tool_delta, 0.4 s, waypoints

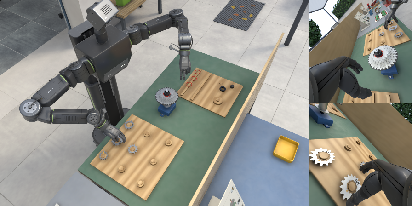R -261 1206 725, 3 100 0, 92 -3 -39, 76, tips 13 -5 105, 20 84 105, 5 84 105, -8 34 56, -18 33 50. L 115 1045 1044, -1 100 -1, 0 1 100, 50, tips 13 -8 105, 20 -70 106, 5 -71 106, -8 -33 56, -17 -33 50. Base. Camera 1259, -3 78 63, 100 4 0

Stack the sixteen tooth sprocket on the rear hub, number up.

R495493506500499501499i500500500m500500500r500500500l500499500 L447549500499498501501t500500500i500500500m500500500r500500500l500500500
